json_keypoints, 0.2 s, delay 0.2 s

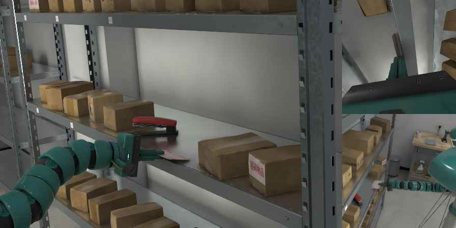R 534 324 17, 70 69 -22, -15 -15 -98, 1. Camera 935 -1113 469, -24 95 -22, 97 22 -8
{"arm": {"points": [450.7, 241.6, 42.8, 535.7, 325.5, 27.1, 532.5, 322.4, 6.8]}}

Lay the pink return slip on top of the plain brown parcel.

{"arm": {"points": [451.6, 241.5, 48.1, 536.6, 325.3, 32.0, 533.5, 322.3, 12.4]}}
